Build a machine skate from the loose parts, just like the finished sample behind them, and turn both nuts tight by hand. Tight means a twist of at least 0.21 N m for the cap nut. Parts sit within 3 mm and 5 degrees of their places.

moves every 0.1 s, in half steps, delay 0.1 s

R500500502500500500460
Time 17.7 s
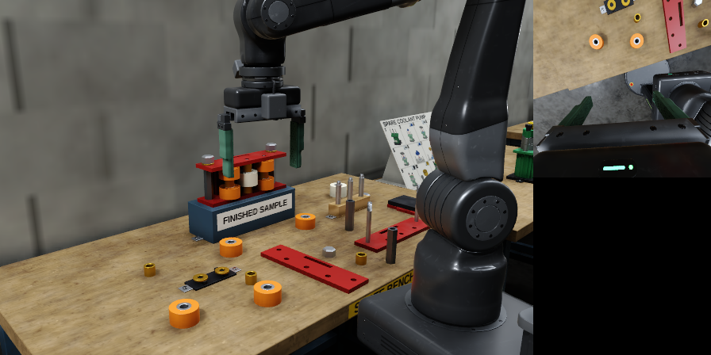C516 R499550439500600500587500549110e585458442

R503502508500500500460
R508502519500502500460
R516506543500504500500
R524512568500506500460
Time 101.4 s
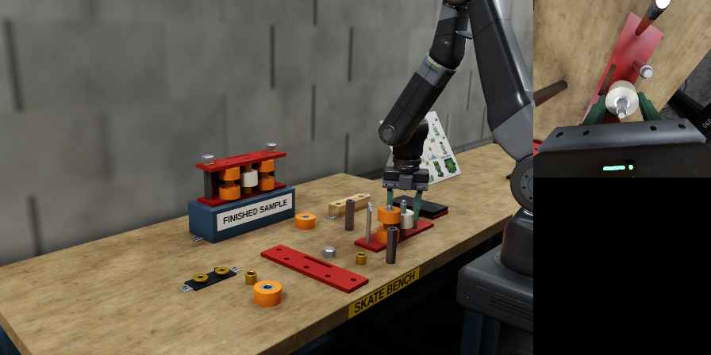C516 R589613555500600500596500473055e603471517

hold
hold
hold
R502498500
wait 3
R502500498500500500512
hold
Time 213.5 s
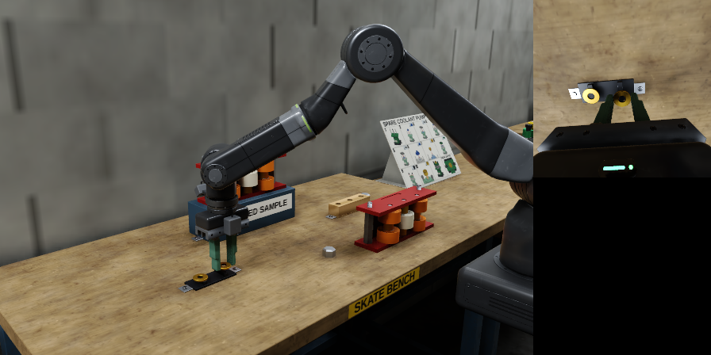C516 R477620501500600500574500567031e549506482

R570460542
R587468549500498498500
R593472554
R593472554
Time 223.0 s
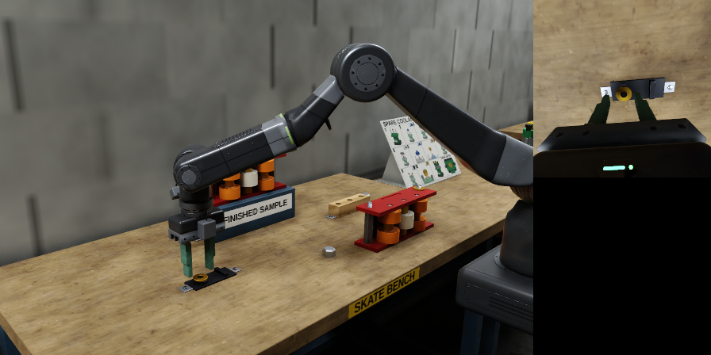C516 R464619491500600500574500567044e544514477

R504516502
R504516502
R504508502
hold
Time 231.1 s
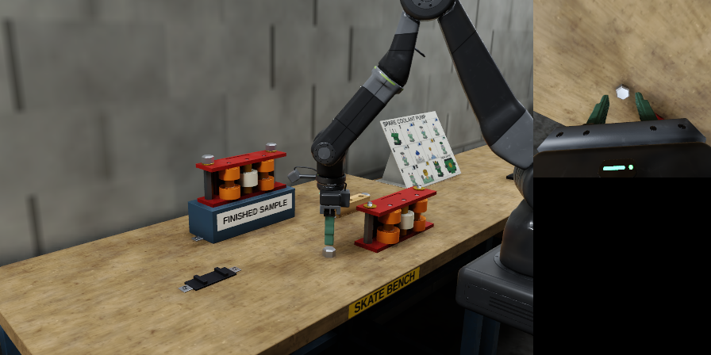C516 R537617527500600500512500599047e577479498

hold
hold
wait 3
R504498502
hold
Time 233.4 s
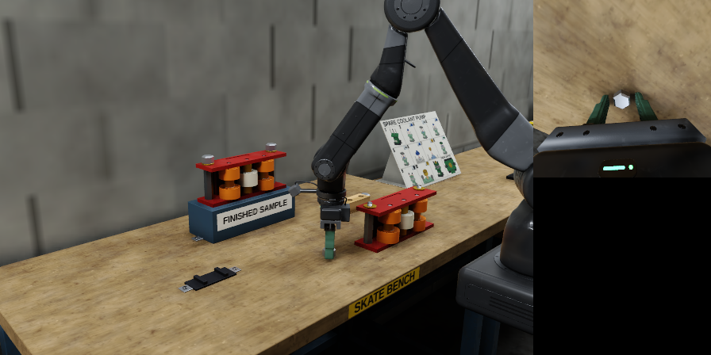C516 R538625527500600500512500599047e571484501

R504498500500500500469
hold
hold
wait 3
R502486500500498500500
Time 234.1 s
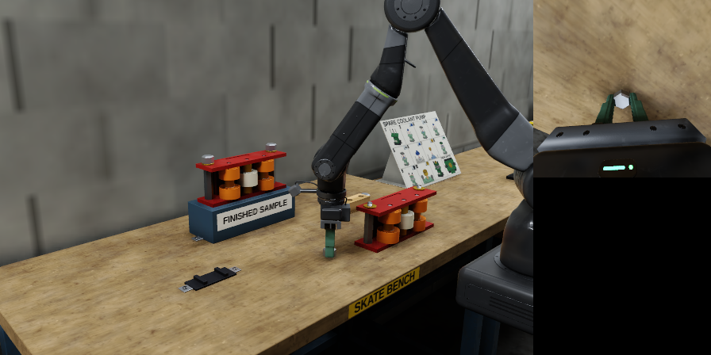C516 R538625527500600500512500599028e571484501

R506472501500494500500
R515452507500478500500
R523436510500462500500
R533430515500444500500
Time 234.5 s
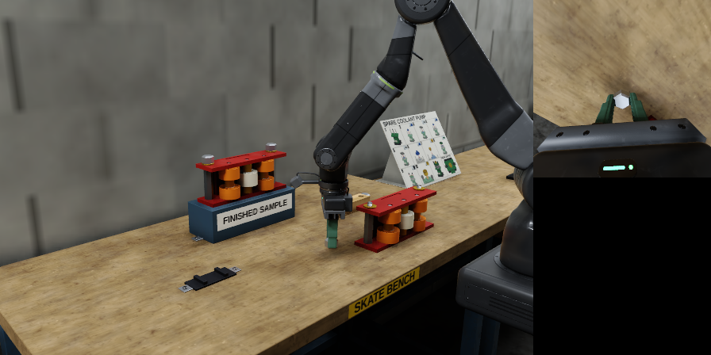C516 R540618528500600500500500600028e576480500

R540432521500430500500
R542434522500426500500
R544436520500424500500
R544442520502424500500
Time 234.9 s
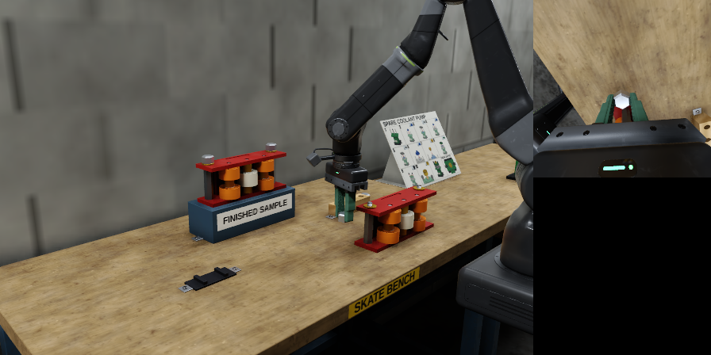C516 R547605532500600499456500590028e590471499

R542452522502424500500
R542468522500424500500
R542480520500424498500
R540490521500428500500
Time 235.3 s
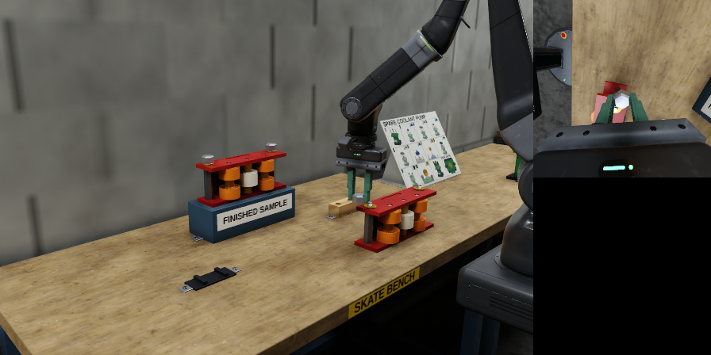C516 R557594538500600500410500544028e602466498

R536496519500436500500
R525498514502454500500
R517498507502470500500
R508500501500486500500
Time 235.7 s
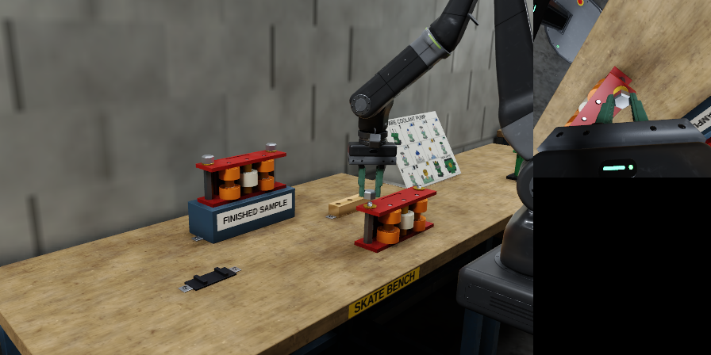C516 R564593541500600500400500504028e606464498

hold
R500498500500500500500
R502498500
hold
R502504500
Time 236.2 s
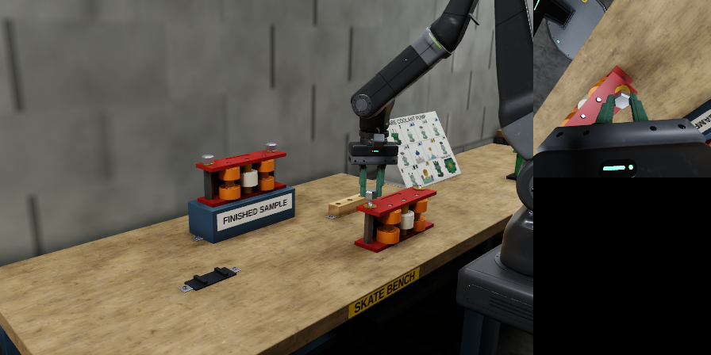C516 R564593541500600500400500500028e607464498

R500508500
R500512500
R502512498
R502510498
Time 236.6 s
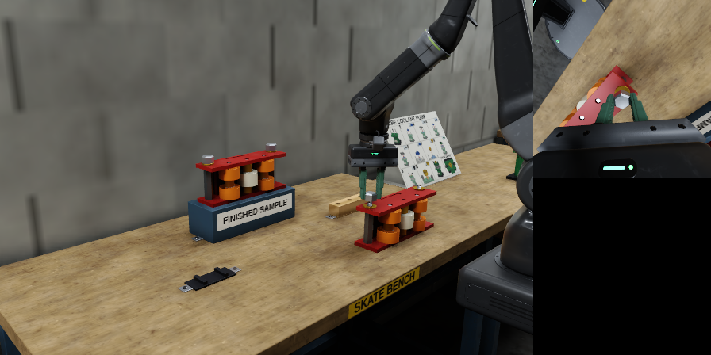C516 R564595542500600500400500500028e605465499

R502506500
R502502500
hold
hold
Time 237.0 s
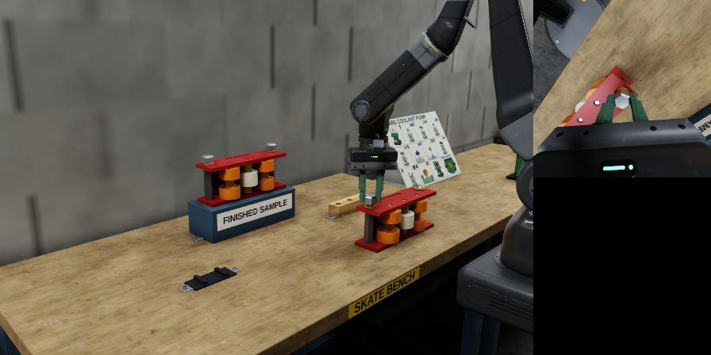C516 R564596541500600500400500500028e604465500

R502502500500546500500
R502502500500592500500
R502502500500608500500
R502502500500610500500
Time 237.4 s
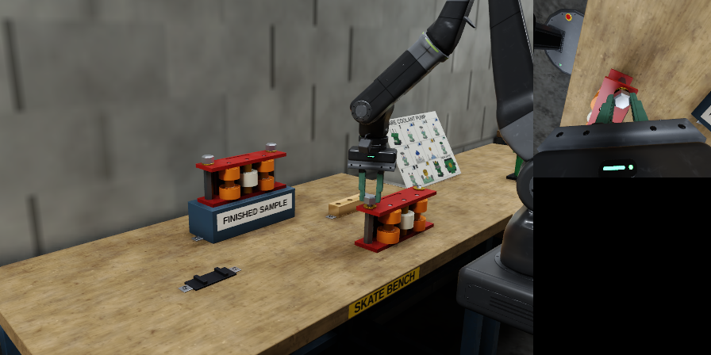C516 R564596541500600500406500533028e604465500

R502502500500610500500
R502502500500610500500
R502502500500610500500
R502502500500610500500
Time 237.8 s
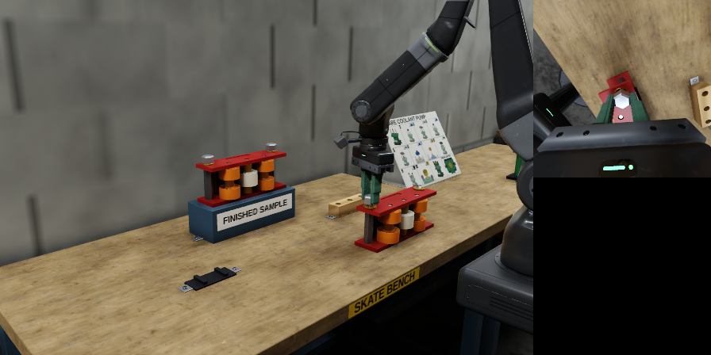C516 R564597541500600500471500596028e604465500

R502502500500610500500
R502502500500610500500
R502502500500610500500
R502502500500610500500
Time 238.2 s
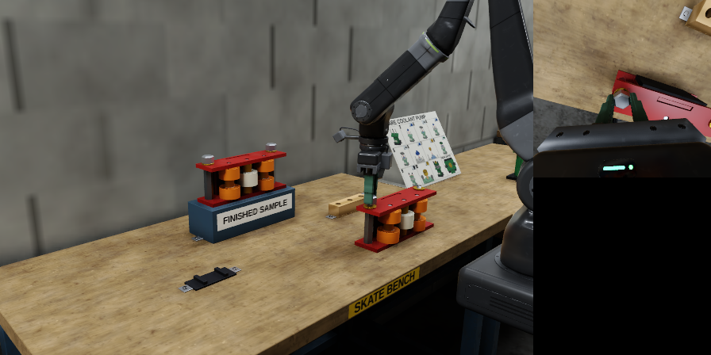C516 R564597541500600500542500591028e604465500

R502502500500610500500
R502502500500610500500
R502502500500610500500
R502502500500608500500
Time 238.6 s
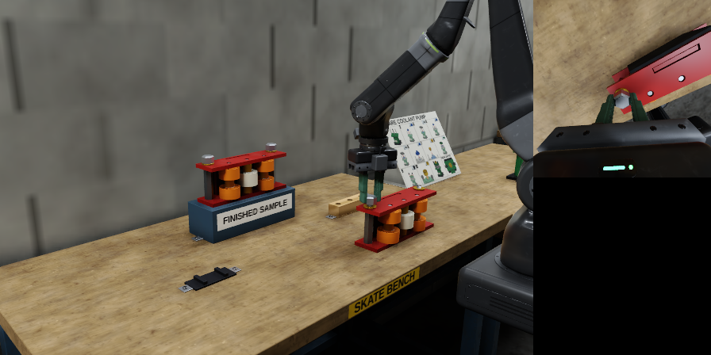C516 R564597541500600500595500530028e604465500

R502502500500608500500
R502502500500610500500
R502502500500610500500
R502502500500610500500
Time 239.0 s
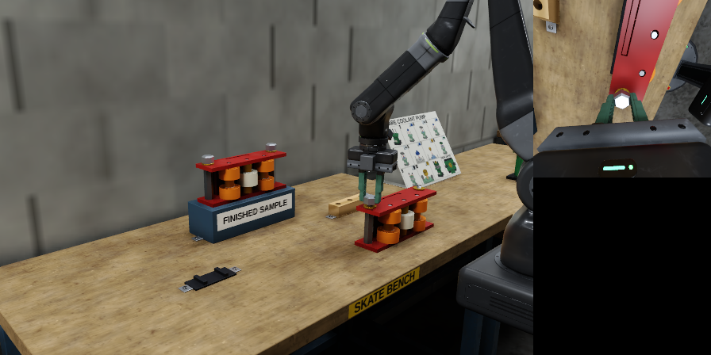C516 R564597541500600500581500442028e604465500

R502502500500610500500
R504502500500610500500
R504502500500610500500
R504502500500604500500
